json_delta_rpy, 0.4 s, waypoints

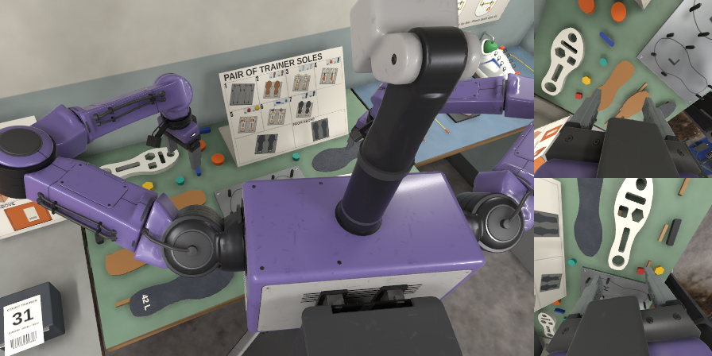R 435 -190 181, 5 6 -100, -73 -68 -8, 75. L 435 299 206, 0 0 -100, -69 -72 0, 75. Base. Camera -231 190 968, 60 -10 -79, -10 -99 5

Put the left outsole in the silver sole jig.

{"right": {"position": {"x": 19.7, "y": -28.0, "z": -128.4}, "rotation": {"roll": 1.9, "pitch": -2.4, "yaw": -26.3}}, "left": {"position": {"x": -25.1, "y": 54.9, "z": -161.0}, "rotation": {"roll": 0.1, "pitch": -0.4, "yaw": -28.4}}}
